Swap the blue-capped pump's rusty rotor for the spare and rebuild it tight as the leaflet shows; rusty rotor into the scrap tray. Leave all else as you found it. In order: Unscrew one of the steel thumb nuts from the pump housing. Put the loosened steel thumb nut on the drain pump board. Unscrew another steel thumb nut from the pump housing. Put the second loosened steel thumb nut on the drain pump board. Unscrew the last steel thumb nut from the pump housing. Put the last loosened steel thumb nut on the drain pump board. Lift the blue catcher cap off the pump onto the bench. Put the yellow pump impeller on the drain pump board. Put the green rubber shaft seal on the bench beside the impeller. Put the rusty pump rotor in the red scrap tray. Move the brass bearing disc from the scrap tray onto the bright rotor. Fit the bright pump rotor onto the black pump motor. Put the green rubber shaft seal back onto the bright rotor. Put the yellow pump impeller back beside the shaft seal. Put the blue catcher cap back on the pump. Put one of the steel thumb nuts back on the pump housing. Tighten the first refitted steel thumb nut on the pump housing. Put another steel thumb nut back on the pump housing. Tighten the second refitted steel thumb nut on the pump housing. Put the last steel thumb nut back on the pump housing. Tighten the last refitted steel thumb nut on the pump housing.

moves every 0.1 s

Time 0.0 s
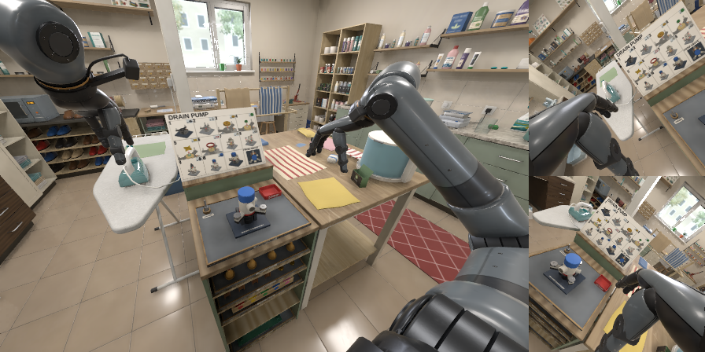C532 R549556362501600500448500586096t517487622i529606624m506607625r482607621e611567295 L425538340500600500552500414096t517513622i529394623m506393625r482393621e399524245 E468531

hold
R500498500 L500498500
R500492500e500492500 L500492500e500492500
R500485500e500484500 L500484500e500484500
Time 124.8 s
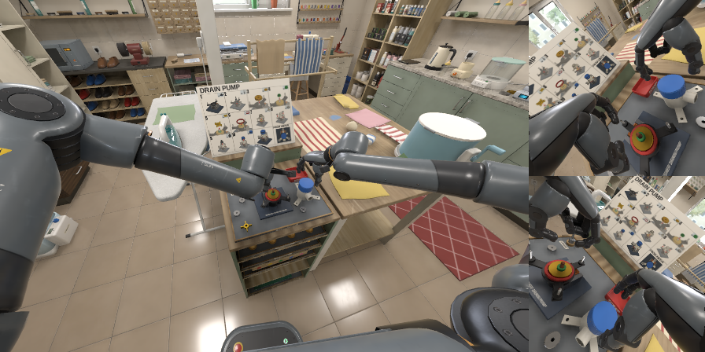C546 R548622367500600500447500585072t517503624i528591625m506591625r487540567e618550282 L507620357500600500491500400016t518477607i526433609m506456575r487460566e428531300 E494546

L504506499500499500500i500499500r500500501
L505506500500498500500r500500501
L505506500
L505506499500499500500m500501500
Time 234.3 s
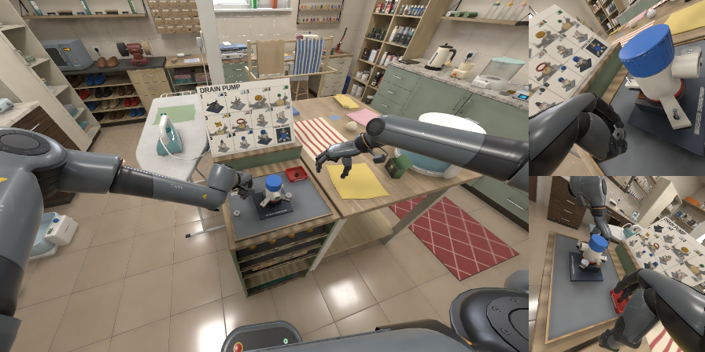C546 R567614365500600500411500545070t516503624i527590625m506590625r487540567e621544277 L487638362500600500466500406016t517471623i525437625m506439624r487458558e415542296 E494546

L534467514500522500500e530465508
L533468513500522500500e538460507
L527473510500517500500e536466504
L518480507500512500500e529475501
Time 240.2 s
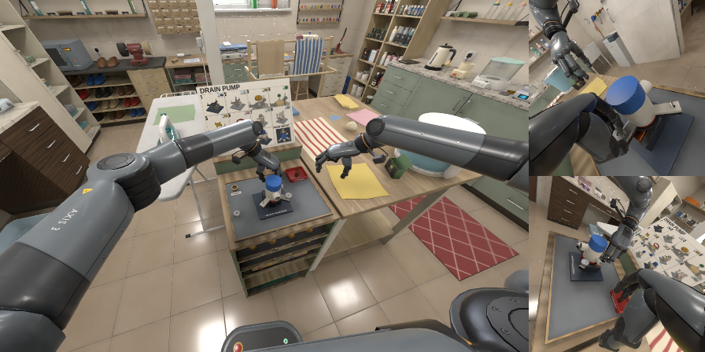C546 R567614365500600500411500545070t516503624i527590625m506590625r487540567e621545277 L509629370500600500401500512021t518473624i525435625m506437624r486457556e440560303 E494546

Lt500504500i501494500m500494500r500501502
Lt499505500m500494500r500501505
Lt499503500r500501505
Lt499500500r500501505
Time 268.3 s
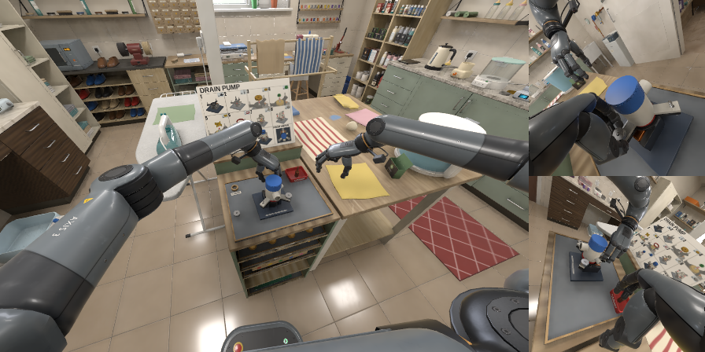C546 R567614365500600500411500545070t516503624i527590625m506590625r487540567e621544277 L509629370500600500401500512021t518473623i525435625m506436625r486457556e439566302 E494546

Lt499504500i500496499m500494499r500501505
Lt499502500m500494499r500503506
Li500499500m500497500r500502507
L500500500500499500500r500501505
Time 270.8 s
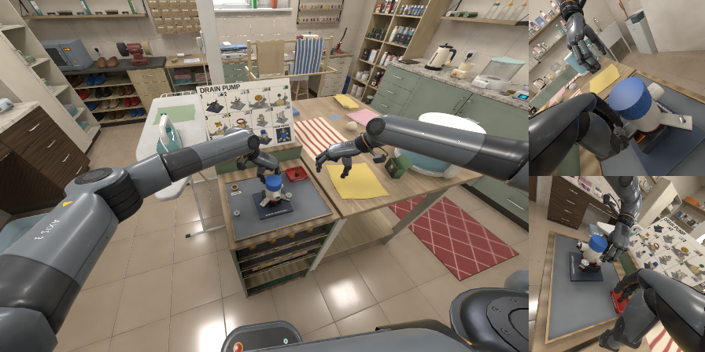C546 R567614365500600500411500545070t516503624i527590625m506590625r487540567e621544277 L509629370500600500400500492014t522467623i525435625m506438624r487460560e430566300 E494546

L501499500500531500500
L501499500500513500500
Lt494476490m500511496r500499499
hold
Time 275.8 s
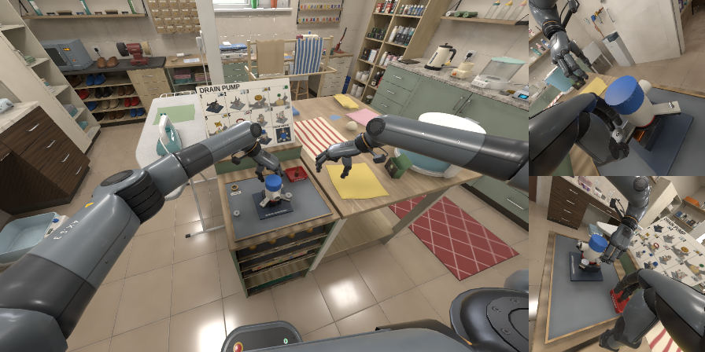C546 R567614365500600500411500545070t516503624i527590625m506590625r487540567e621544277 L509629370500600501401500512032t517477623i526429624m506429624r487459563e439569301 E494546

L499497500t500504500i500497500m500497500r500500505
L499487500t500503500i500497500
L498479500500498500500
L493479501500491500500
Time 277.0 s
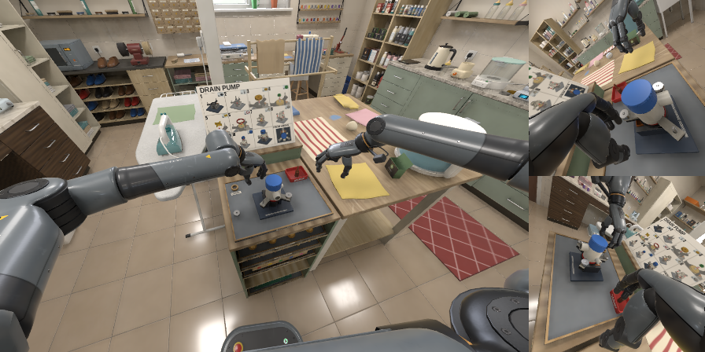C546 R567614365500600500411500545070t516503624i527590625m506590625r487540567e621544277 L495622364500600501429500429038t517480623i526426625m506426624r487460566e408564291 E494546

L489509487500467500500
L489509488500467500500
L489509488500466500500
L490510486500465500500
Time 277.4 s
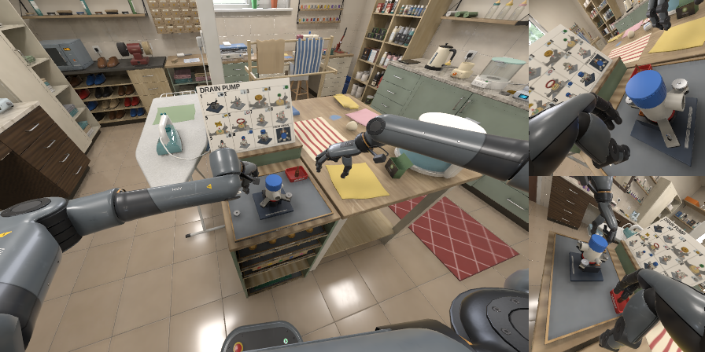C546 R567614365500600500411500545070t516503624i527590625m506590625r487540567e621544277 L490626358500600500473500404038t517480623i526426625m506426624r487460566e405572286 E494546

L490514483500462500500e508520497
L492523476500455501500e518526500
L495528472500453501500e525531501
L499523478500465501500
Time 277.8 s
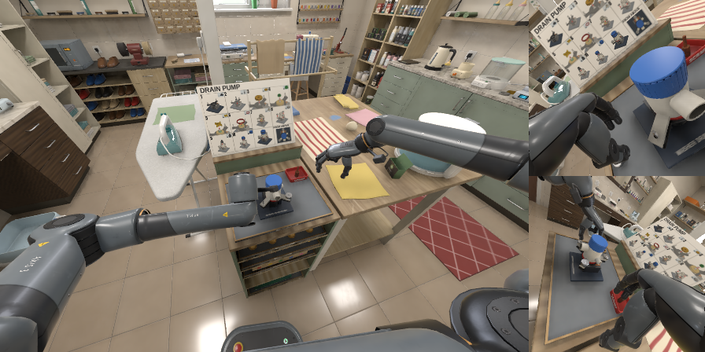C546 R567614365500600500411500545070t516503624i527590625m506590625r487540567e621544277 L487635348501600501534500406038t517480623i526426625m506426624r487460566e411583285 E494546

L501514487500480501500
L500507494499491501500
hold
hold
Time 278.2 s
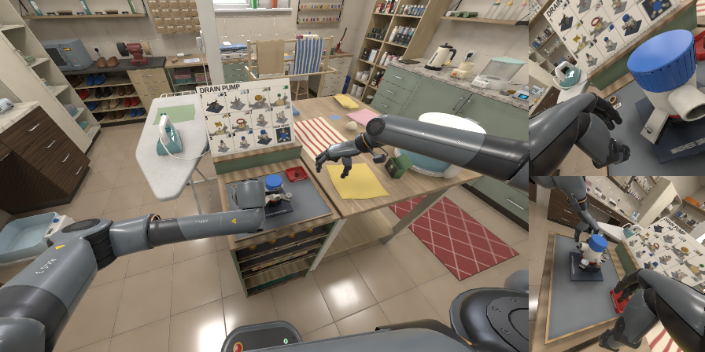C546 R567614365500600500411500545070t516503624i527590625m506590625r487540567e621544277 L487638346500600500546500411038t517480623i526426625m506426624r487460566e415587285 E494546

hold
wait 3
L500500501
hold
hold
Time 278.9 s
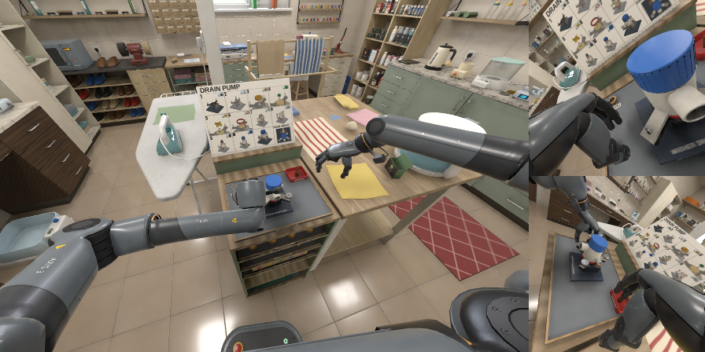C546 R567614365500600500411500545070t516503624i527590625m506590625r487540567e621544277 L487638346500600500546500411038t517480623i526426625m506426624r487460566e416587285 E494546

L494500491
L489500483
L491500487
hold
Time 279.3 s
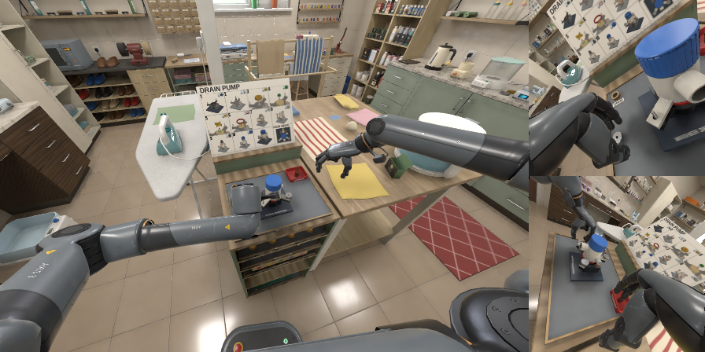C546 R567614365500600500411500545070t516503624i527590625m506590625r487540567e621544277 L484638342500600500546500411038t517480623i526426625m506426624r487460566e412588283 E494546

hold
hold
hold
hold
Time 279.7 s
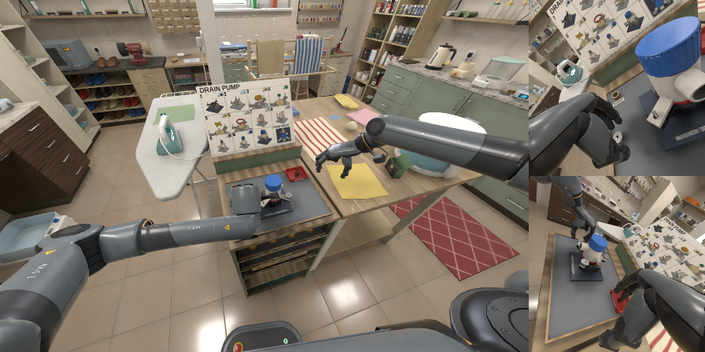C546 R567614365500600500411500545070t516503624i527590625m506590625r487540567e621544276 L484638342500600500546500411038t517480623i526426625m506426624r487460566e411588282 E494546

hold
hold
L487500504
L476500507
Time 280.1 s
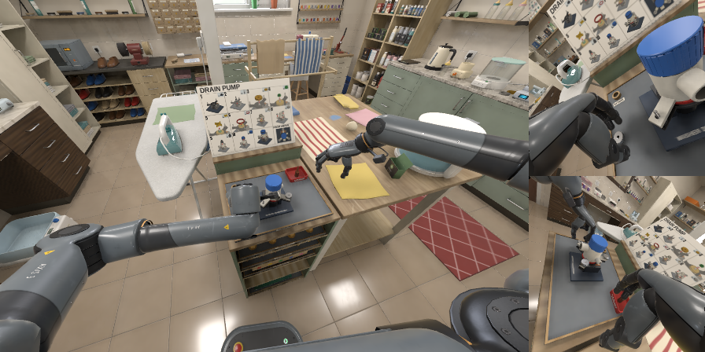C546 R567614365500600500411500545070t516503624i527590625m506590625r487540567e621544277 L482638342500600500546500411038t517481623i526426625m506426624r487460566e410587282 E494546

L481500505
hold
hold
hold
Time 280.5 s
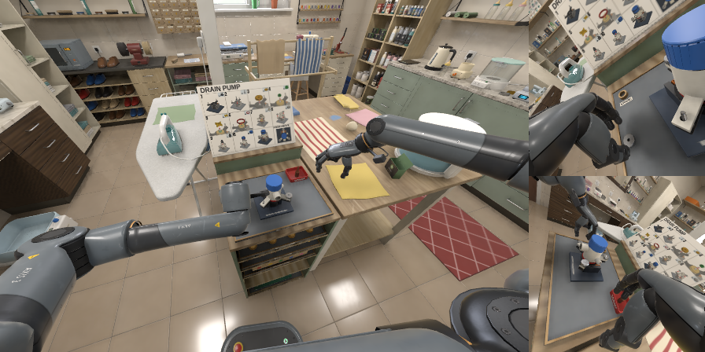C546 R567614365500600500411500546070t516503624i527590625m506590625r487540567e621544277 L478638344500600500546500411038t517481623i526426625m506426624r487460566e407586280 E494546

hold
hold
L500509500t500499500e501500501
L501519500i500501500m500501500e503503500
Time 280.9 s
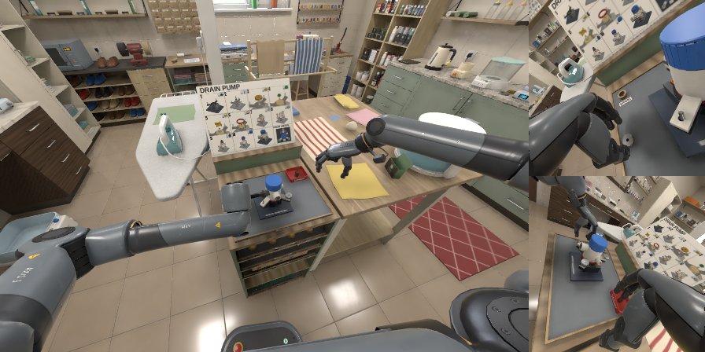C546 R567614365500600500411500545070t516503624i527590625m506590625r487540567e621544277 L478639344500600500546500411038t517480623i526426625m506426624r487460566e407586280 E494546

L501520500
L501516500
L500512499
L500508500
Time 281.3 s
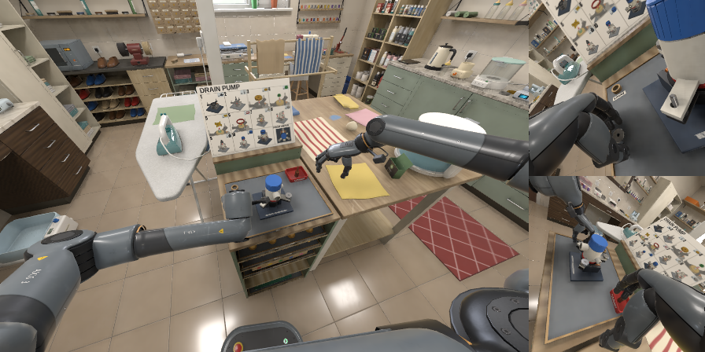C546 R567614365500600500411500545070t516503624i527590625m506590625r487540567e621544277 L478647344500600500546500411036t517480623i526427625m506427624r487460566e408589279 E494546

hold
hold
L500500499t500498500i500503500m500502500
Lt500492500i499508500m500508500
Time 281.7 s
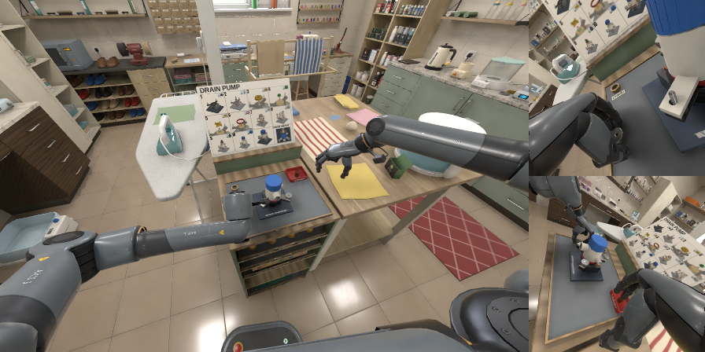C546 R567614365500600500411500545070t516503624i527590625m506590625r487540567e621544277 L478648344500600500546500411034t517479623i526428625m506428624r487460566e409589279 E494546

Lt500489500i499511500m500511500
Lt500498500i500501500m500501500
Lt500493499i500504499m500502499r500500499
Lt501489497i500505498m500504498r500500497
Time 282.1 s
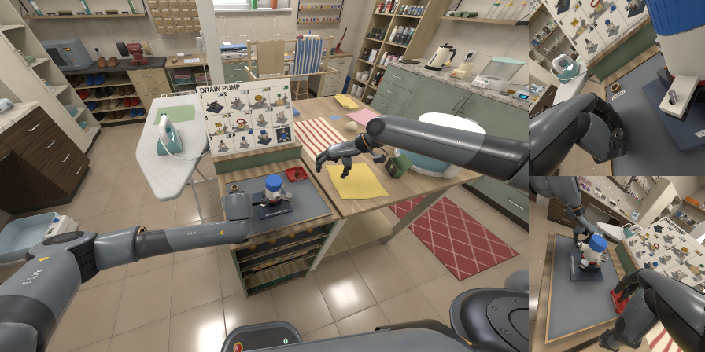C546 R567614365500600500411500545070t516503624i527590625m506590625r487540567e621544277 L478648344500600500546500411021t517471623i525435624m506434624r487460566e409589279 E494546

Lt501487497i499507498m500507498
Lr500500497
L500500500i500506499r500500497
hold
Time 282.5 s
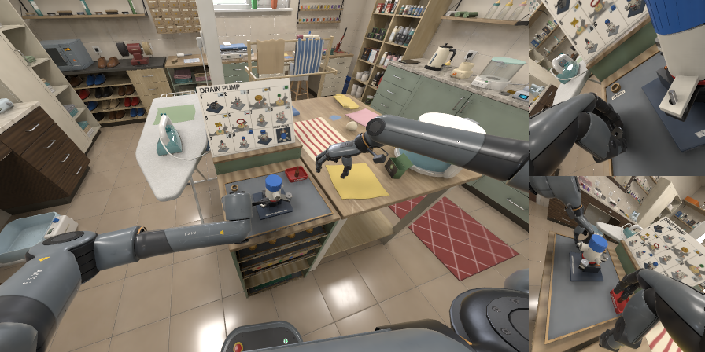C546 R567614365500600500411500545070t516503624i527590625m506590625r487540567e621544277 L478648344500600500546500411017t517469623i525436624m506436624r487459562e409589279 E494546

Lr500500497
L500499500r500500497
L500494500
L501487500500499500500r500499497
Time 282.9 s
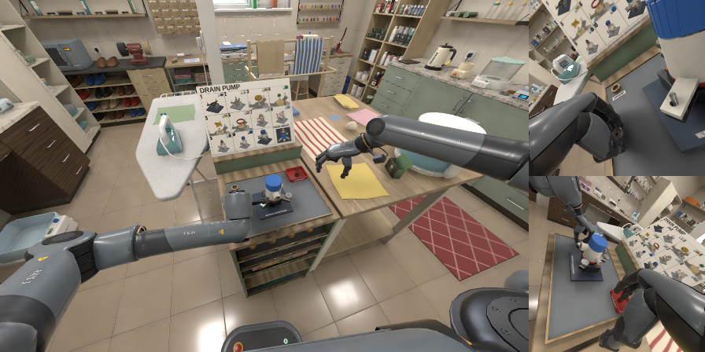C546 R567614365500600500411500545070t516503624i527590625m506590625r487540567e621544277 L478646344500600500546500411017t517469623i525437624m506436624r487459559e409589279 E494546

L507483500500495500500
L514480500500490500500
L523474500500483500500r500499499e530503518
L530470500500477500500e542503522
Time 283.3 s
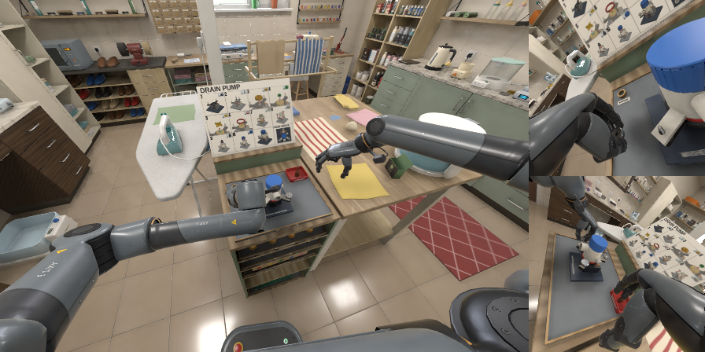C546 R567614365500600500411500545070t516503624i527590625m506590625r487540567e621544277 L486636344501600500562500422017t517469623i525437624m506436624r487458557e416590284 E494546

L531470500500477501500e545501521
L529473500500480501500e536475529
L527474500500481500500e528443538
L526471500500479500500e531431536
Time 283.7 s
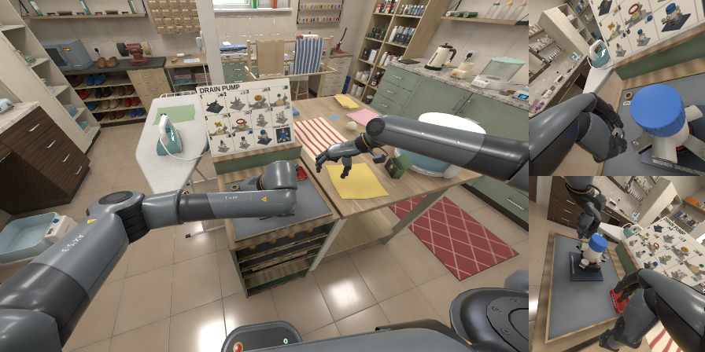C546 R567614365500600500411500545070t516503624i527590625m506590625r487540567e621544277 L498625344500600501583500445017t517469623i525437624m506436624r486458557e431579296 E494546

L526471500500478500500e536438526
L519478500500484500500e528458514
L511488499499492500500e515479505
L504495499499497500500e508491502
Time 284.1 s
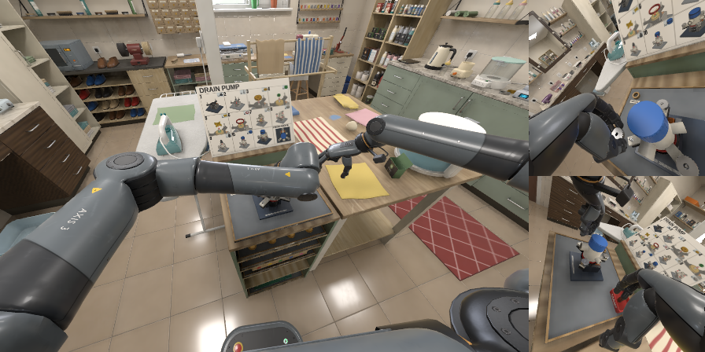C546 R567614365500600500411500545070t516503624i527590625m506590625r487540567e621545277 L505617343500600500593501462017t517469623i525437624m506436624r486458557e443560304 E494546

hold
hold
hold
hold
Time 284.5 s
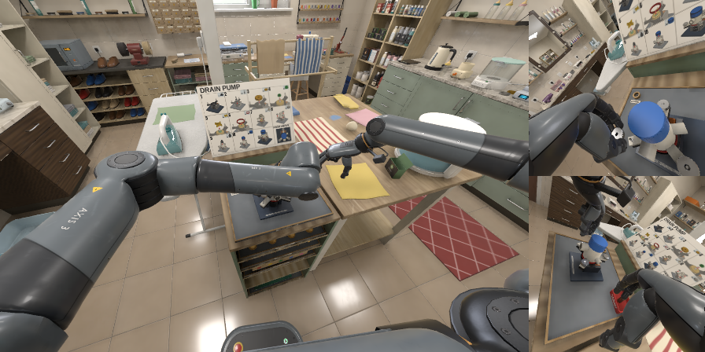C546 R567614365500600500411500546070t516503624i527590625m506590625r487540567e621544277 L505617343500600500593500462017t517469623i525437624m506436624r486458557e444559304 E494546

L500499500
hold
hold
hold
hold
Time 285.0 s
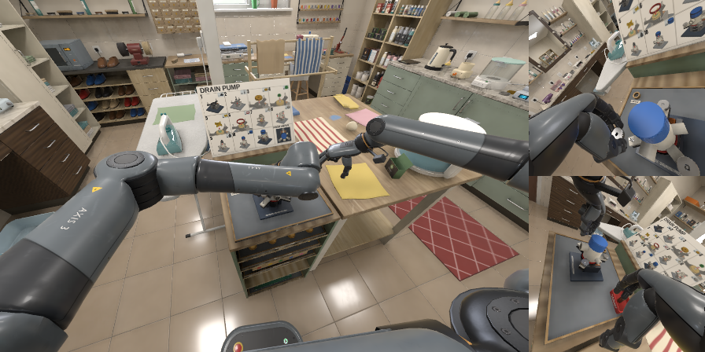C546 R567614365500600500411500545070t516503624i527590625m506590625r487540567e621544277 L505617343500600500593500462017t517469623i525437624m506436624r486458557e444559304 E494546

L500502501
L499506501e501494501
L499512502500501500500e501491501
L498515502e502492501
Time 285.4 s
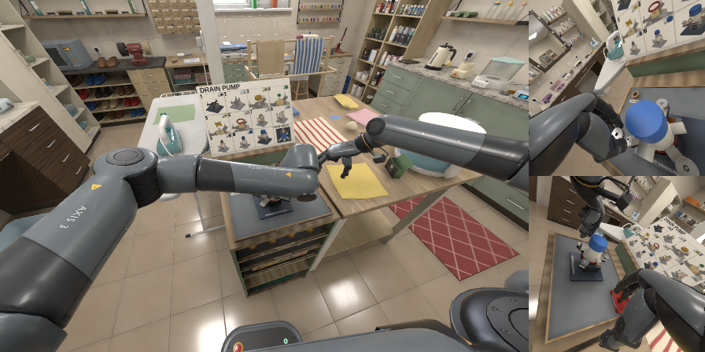C546 R567614365500600500411500545070t516503624i527590625m506590625r487540567e621544277 L505619344500600500592500462017t517469623i525437624m506436624r486458557e444557304 E494546

L498513502500501500500e502492501
L499508501e500493500
Le500496500
L500500500
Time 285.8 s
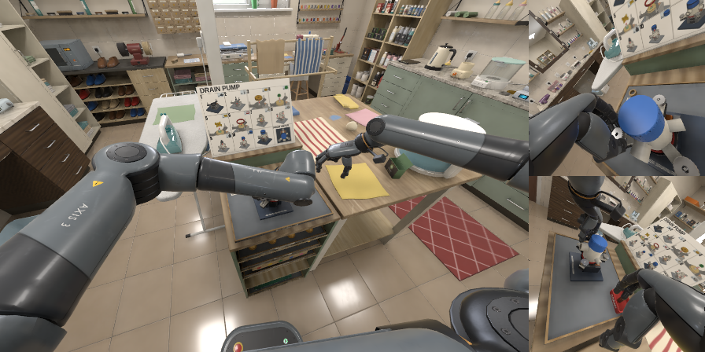C546 R567614365500600500411500545070t516503624i527590625m506590625r487540567e621544277 L504624344500600500592500461017t517469623i525437624m506436624r486458557e445555304 E494546

hold
hold
L500501499e500497500
L500503499e501494500
L500504499e501493500
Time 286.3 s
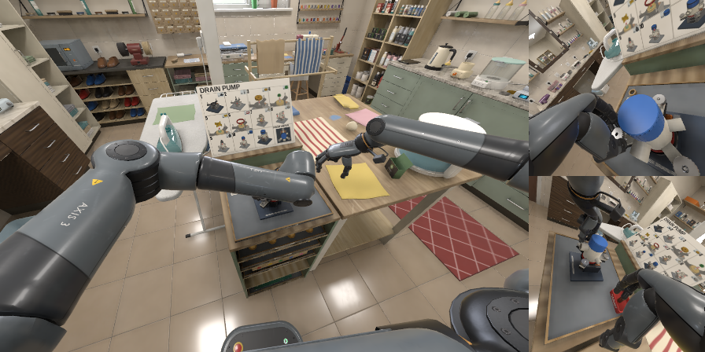C546 R567614365500600500411500545070t516503624i527590625m506590625r487540567e621544277 L504624344500600500592500461017t517469623i525437624m506436624r486458557e445554304 E494546

L501504500e502494500
L500504500500501500500e501496500
L500503500
hold
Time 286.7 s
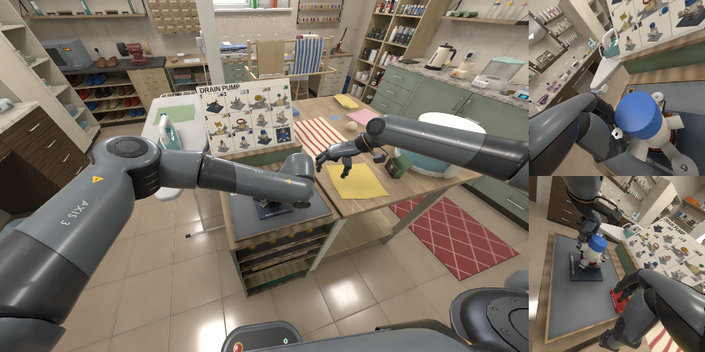C546 R567614365500600500411500546070t516503624i527590625m506590625r487540567e621544277 L504626344500600500592500460017t517469623i525437624m506436624r486458557e446552304 E494546

hold
hold
L500502500
L500504500
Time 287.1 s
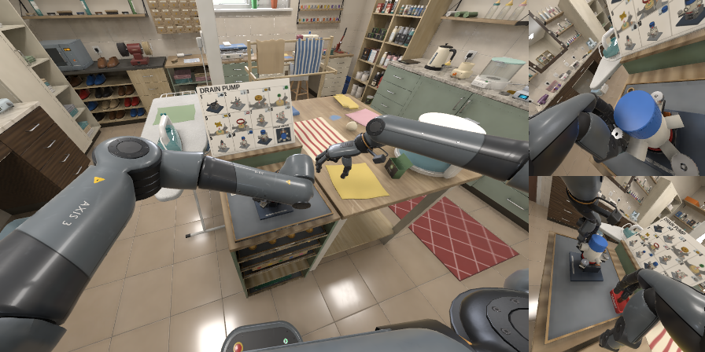C546 R567614365500600500411500545070t516503624i527590625m506590625r487540567e621544277 L504627344500600500592500460017t517469623i525437624m506436624r486458557e446552305 E494546

L499505500
L499504500500502500500
L500502500500514500500
L500501500500528500500t500490497r500499500
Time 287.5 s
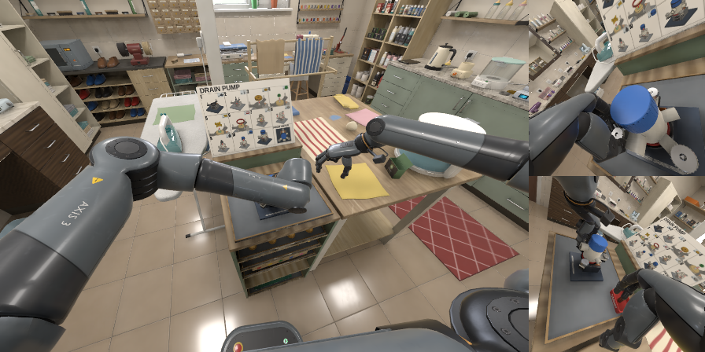C546 R567614365500600500411500545070t516503624i527590625m506590625r487540567e621544277 L504628344499600500585500447016t517469623i525437624m506436624r486458557e445553304 E494546

L499500500500535499500
L499499500500535499500e474484497
L498499501501535500500
L498499501501533500500
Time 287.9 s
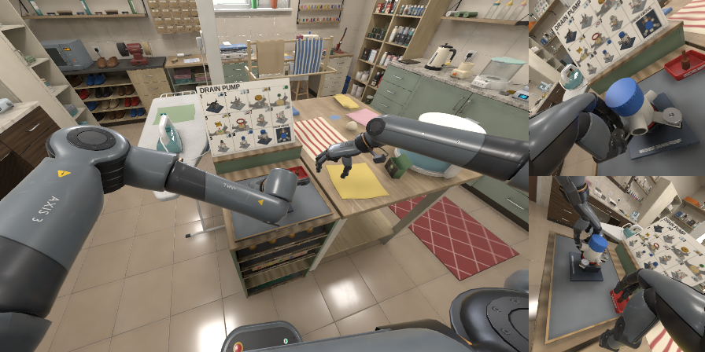C546 R567614365500600500411500545070t516503624i527590625m506590625r487540567e621544277 L504628344500600500547501412016t517470623i525438624m506437624r486457557e434547303 E494546

L499498501500521500500
hold
L499499501
hold
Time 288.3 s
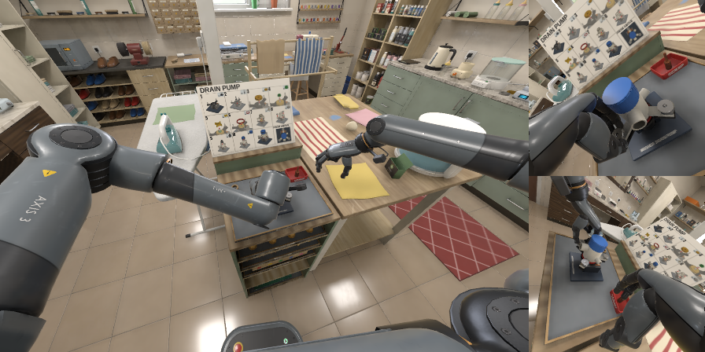C546 R567614365500600500411500545070t516503624i527590625m506590625r487540567e621544277 L504628344500600500535500406016t517470623i525438624m506437624r486457557e430545302 E494546

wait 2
Lt499491498i500503499m500502499
Lt500497500i500501500m500501500
Lt500501500i500499500m500499500
Lt500501500i500499500
Lt500502500i500498500m500498500
Lt500502500i500497500m500497500
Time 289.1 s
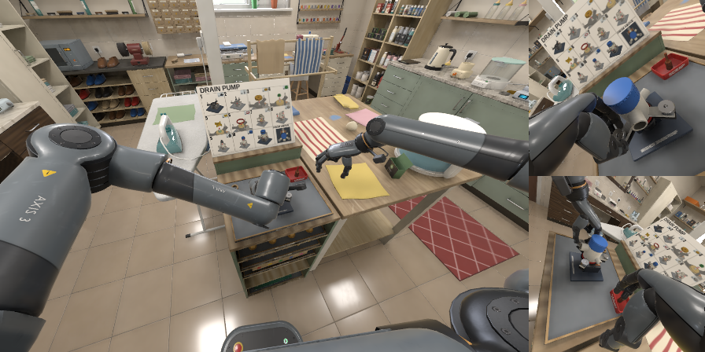C546 R567614365500600500411500545070t516503624i527590625m506590625r487540567e621544277 L504628344500600500536500407020t517473624i525436624m506436624r486457557e430545302 E494546

Lt500503499i500495500m500496500
Lt500503499
Lt500501500i500496500
hold
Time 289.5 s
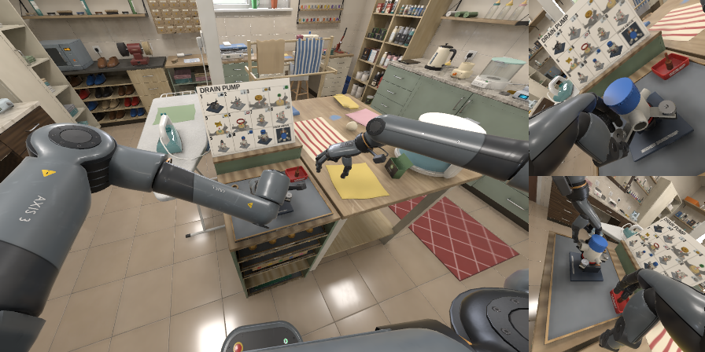C546 R567614365500600500411500545070t516503624i527590625m506590625r487540567e621544277 L504628344500600501536501407027t517476623i525432624m506432624r486457557e430545302 E494546

L500500499500498500500
L496500493500486500500e506500502
L492500487500473500500i500501500e511505503
L491500484500466500500t500501500i500501500m500499500r500502504e513510504
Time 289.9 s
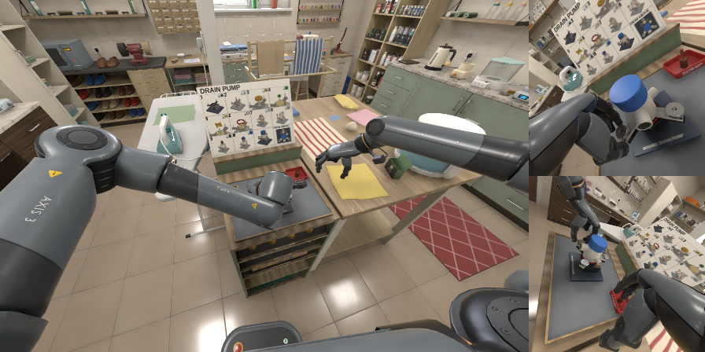C546 R567615365500600500411500545070t516503624i527590625m506590625r487540567e621545277 L502628342500600501554501416028t517475624i526430624m506432624r486457557e432547303 E494546

L492500485499467500500i500501500r500502506e513512504
L500500491499479501500i500499500m500499501r500502506
L507501499i500499500m500499501r500501505
L511500506500499500500r500501504
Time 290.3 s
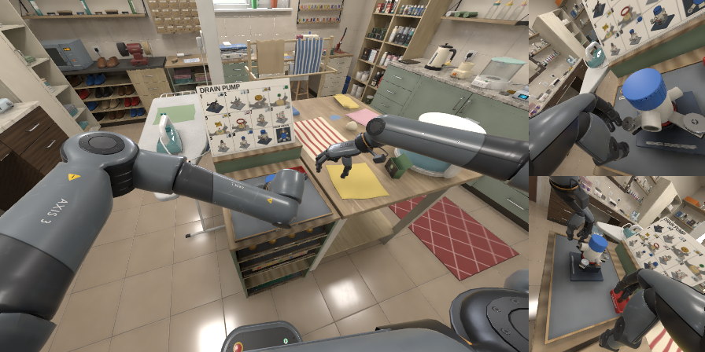C546 R567614365500600500411500545070t516503624i527590625m506590625r487540567e621544277 L502628338500600500578500437029t517476623i526430625m506431624r487459563e438550304 E494546

L512500511
L514499515r500500502
L513500516i500504500
L501500517
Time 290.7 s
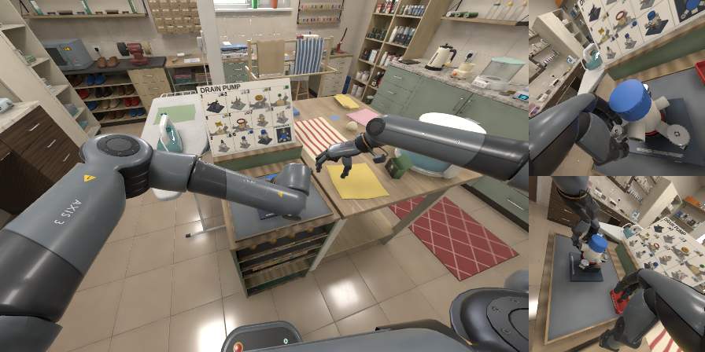C546 R567614365500600500411500546070t516503624i527590625m506590625r487540567e621544277 L506628344500600500578500437031t517476623i526429625m506428625r487460566e443551304 E494546

L488499517t499500500
L486500506
L492500493i500499500
L491500488
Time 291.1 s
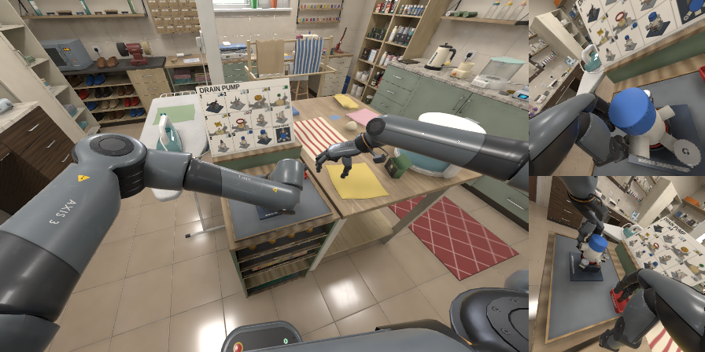C546 R567614365500600500411500545070t516503624i527590625m506590625r487540567e621544277 L503628346500600500577500437032t518479624i526431625m506430625r487460566e440551304 E494546

L487500489e488496499
L483501494t499496500e487494499
R498499500500499500500 L482501498
L499500489t500494499
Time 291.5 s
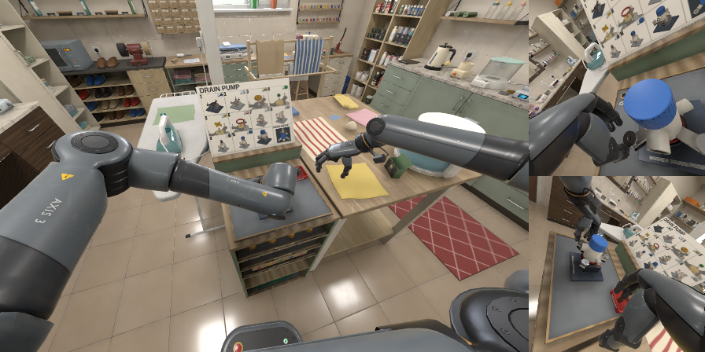C546 R567614365500600500411500545070t516503624i527590625m506590625r487540567e621545277 L497628344500600500577500437032t516478624i526430625m506430625r487460566e434549303 E494546

L519500480
L524500489t500500499
L518500505t500502500
L514500515
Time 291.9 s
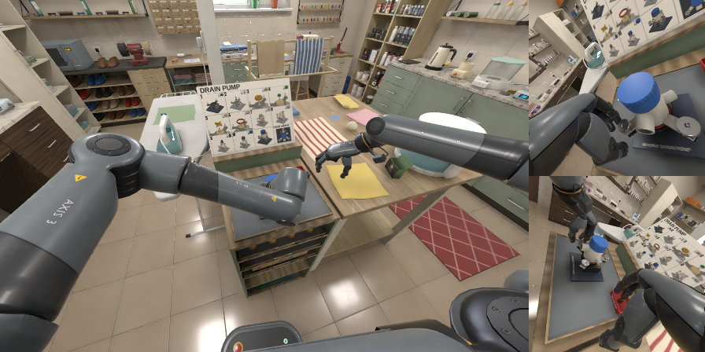C546 R567614365500600500411500545070t516503624i527590625m506590625r487540567e621545277 L503628340500600500578500437031t516475623i526426625m506430625r487460566e439551304 E494546

L512500517i500504499
R501500500 L500500518i500506499
L489499517i500502499
L487499505
